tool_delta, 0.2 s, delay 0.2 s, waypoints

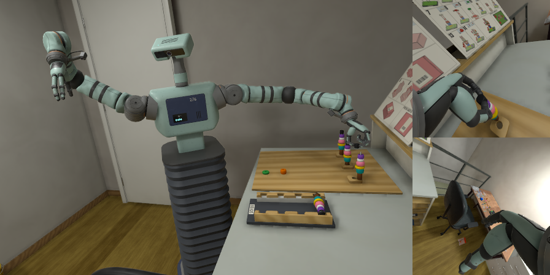R -482 52 864, 0 100 0, 19 0 -98, 81, tips 13 -10 103, 18 89 104, 3 90 105. L 552 405 960, -27 94 -23, -66 0 75, 7, tips 15 -25 90, 15 -51 91, 6 -38 53. Base. Camera 565, -4 29 96, 99 13 0

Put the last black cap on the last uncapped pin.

R500500500500500500500 L499485495501498500493t500495498i501506497m500501501 B501500500
